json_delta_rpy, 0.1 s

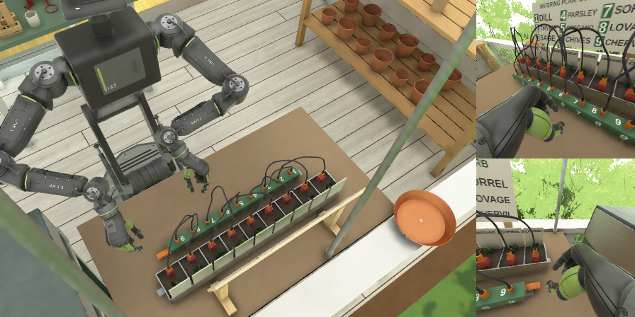R 586 -219 946, 28 40 -87, 86 -50 4, 12, tips 15 27 124, 15 66 125, 6 43 74, -10 40 66, -21 39 59. L 509 40 915, 39 -29 -87, -61 -79 -1, 11, tips 15 -28 124, 15 -66 126, 6 -42 73, -10 -40 66, -22 -39 59. Base. Camera 1132 -247 2206, -43 31 -85, 56 83 3

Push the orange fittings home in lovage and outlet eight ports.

{"right": {"position": {"x": -17.1, "y": 6.5, "z": 0.9}, "rotation": {"roll": 0.9, "pitch": -0.3, "yaw": -4.1}, "grip": 0.12}, "left": {"position": {"x": -9.1, "y": 14.7, "z": 2.4}, "rotation": {"roll": -0.5, "pitch": -0.8, "yaw": 1.5}}}
